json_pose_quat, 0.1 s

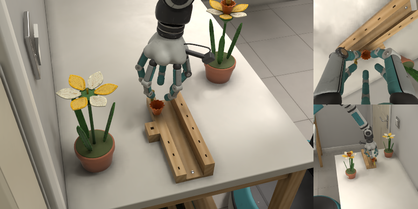R 627 -11 108, 15 5 -99, 99 -2 15, 49, tips 0 -33 146, 31 -10 147, 20 27 146, -19 26 147, -31 -10 147. Base. Camera 828 668 704, -20 -71 -68, -96 27 0
{"arm": {"position": [0.627, -0.011, 0.108], "rotation": [0.035, 0.711, 0.699, 0.071], "gripper": 0.049, "thumb": [0.000, -0.033, 0.146], "index": [0.031, -0.010, 0.147], "middle": [0.020, 0.027, 0.146], "ring": [-0.019, 0.026, 0.147], "little": [-0.031, -0.010, 0.147]}, "base": [0.000, 0.000, 0.000]}

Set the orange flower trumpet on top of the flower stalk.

{"arm": {"position": [0.632, -0.010, 0.083], "rotation": [0.036, 0.711, 0.699, 0.072], "gripper": 0.050, "index": [0.031, -0.011, 0.147], "ring": [-0.020, 0.026, 0.147], "little": [-0.032, -0.010, 0.147]}}
